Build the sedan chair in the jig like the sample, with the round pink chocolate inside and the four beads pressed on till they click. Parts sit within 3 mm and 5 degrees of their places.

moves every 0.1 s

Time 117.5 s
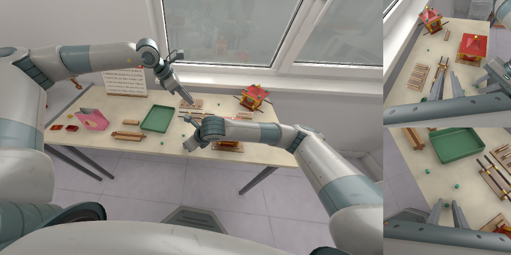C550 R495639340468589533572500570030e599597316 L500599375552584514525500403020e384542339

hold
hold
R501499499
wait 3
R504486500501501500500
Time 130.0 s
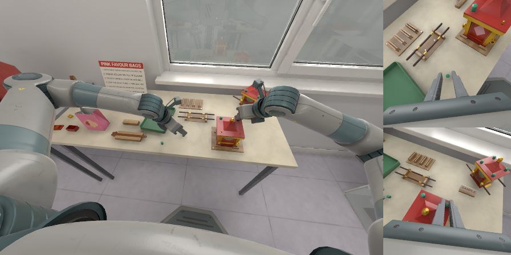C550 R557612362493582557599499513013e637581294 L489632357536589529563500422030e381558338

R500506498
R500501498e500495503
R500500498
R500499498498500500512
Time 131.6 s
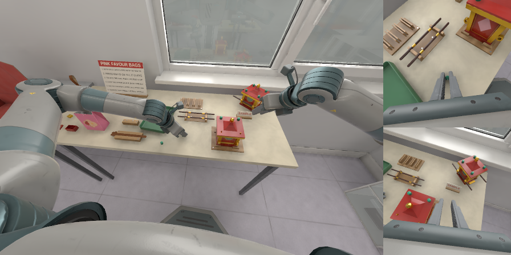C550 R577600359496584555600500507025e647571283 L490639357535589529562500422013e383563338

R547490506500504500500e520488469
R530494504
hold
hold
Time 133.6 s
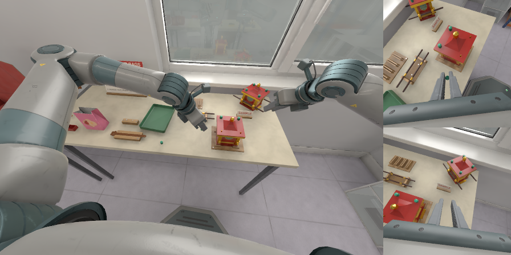C550 R586597360498584555600500504025e653567275 L515611345540589522547501412013e406543350

L546478483500508500500
L540487488500506499500e541492509
L526495493500504499500
hold
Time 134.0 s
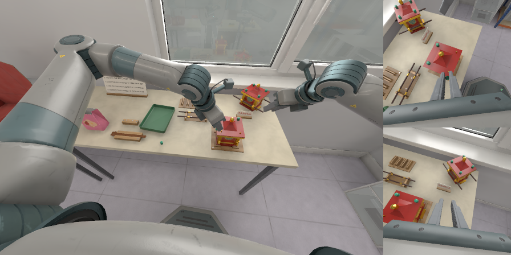C550 R586598360497584555600500504025e652568275 L530606340541589518539501408013e421540353

hold
hold
hold
hold
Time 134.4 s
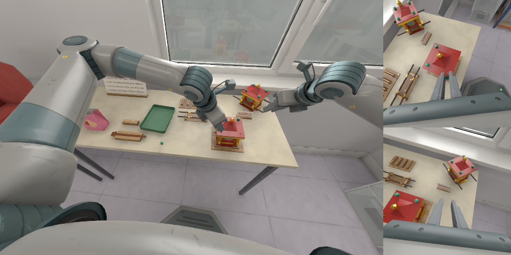C550 R586599360498584555600500504025e653568275 L530606340542589518539500408013e422540353

hold
hold
L498499499
hold
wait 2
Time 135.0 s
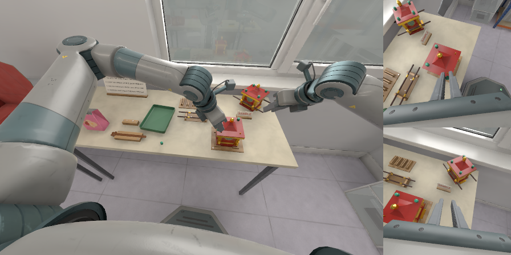C550 R586599360498584555600500504025e653568275 L530606340542589518539500408013e421540353

L505502502
L511505504
L513507505
L510507504
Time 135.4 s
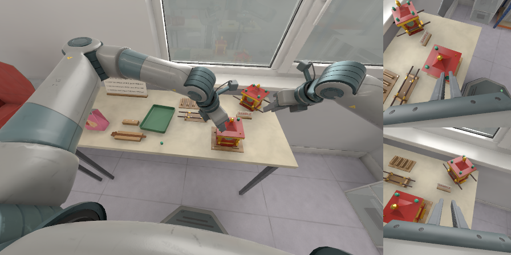C550 R586598360498584555600500504025e653568275 L533608341542589518539500408013e424541354

L505507502
L501507500
L499507499
L499507499
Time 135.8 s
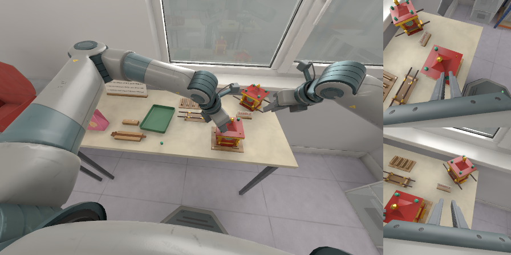C550 R586599360498584555600500504025e652568275 L535611342542589518539500408013e426544354

L499508499
L500509499
L500510499
L499513499
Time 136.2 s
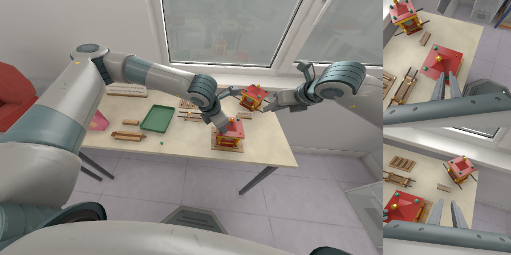C550 R586598360498584555600500504025e653568275 L535612342542589518539501408013e426545354

L499514499
hold
hold
hold
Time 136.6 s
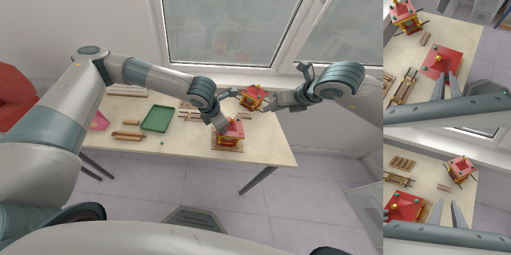C550 R586599360498584555600500504025e653568275 L535613342543588519538501408013e426547355

hold
hold
L499505499
L499501499e503496500
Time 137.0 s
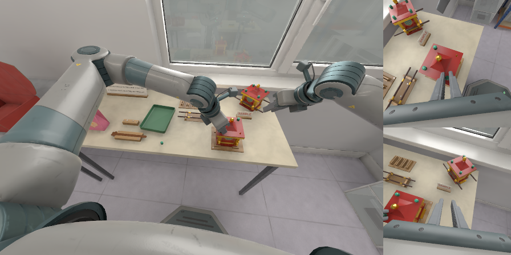C550 R586599360498584555600500504025e653568275 L535613342543588519539501408013e426547355

L499500499
L499499499499500501512
hold
hold
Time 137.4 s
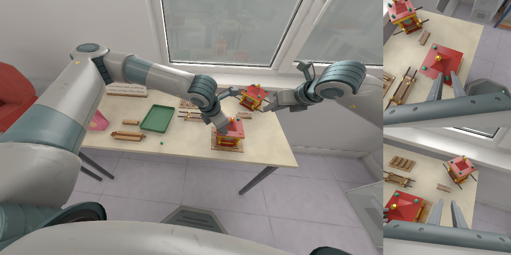C550 R586598360497584555600500504025e652568275 L535613342542589517539500408025e426545354

hold
hold
hold
L490490497
L480482495
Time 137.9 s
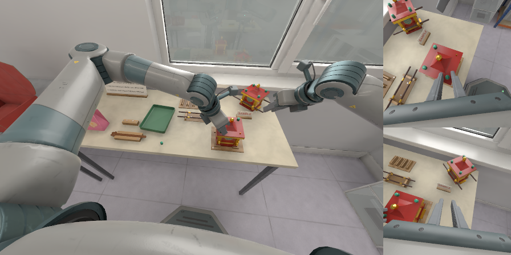C550 R586599360497584555600500504025e652568275 L533612341541589517539500408025e425544354

L462483495
L448493497e447496487
L439504499e437503482
L436511500500500500505e431510478
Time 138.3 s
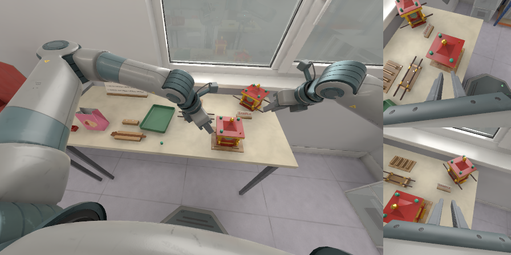C550 R586598360497584555600500504025e653568275 L516609341542589518539500408025e409542350

L436514500e432512473
L437516501e433514469
L438518504e433515464
L439519508e436515460
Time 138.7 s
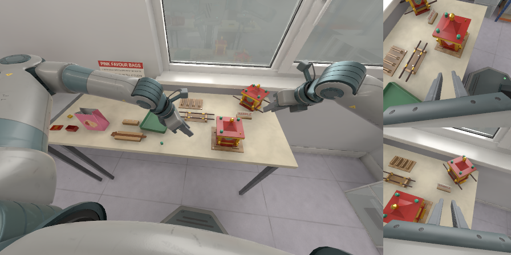C550 R586599360497584555600500504025e653568275 L494616342542589518538500408030e385547340

L439521508e439514456
L440522507e443512454
L440523503e448510451
L442525499
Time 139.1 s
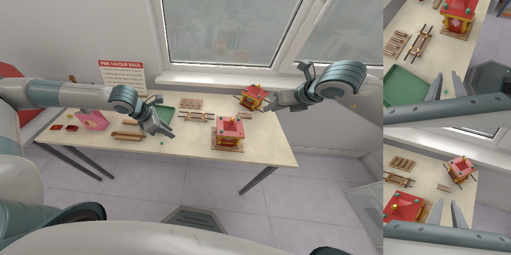C550 R586598360497584555600500504025e653568275 L474624345542589518538500408030e364551324

L450526496500501500500
L461525495
L477518496
hold
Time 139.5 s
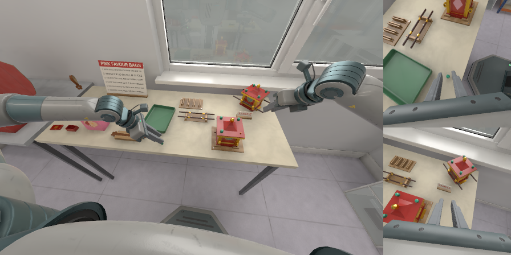C550 R587598360498584555600500504025e653568275 L461632344543589517538500407030e353555310

hold
hold
L500499499
L500501499
L504514500
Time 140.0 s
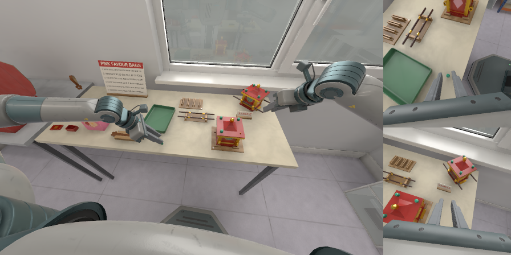C550 R586598360498584555600500504025e653568275 L461632344542589517538500407030e352555310

L508526501
L507524500
L504513500
hold
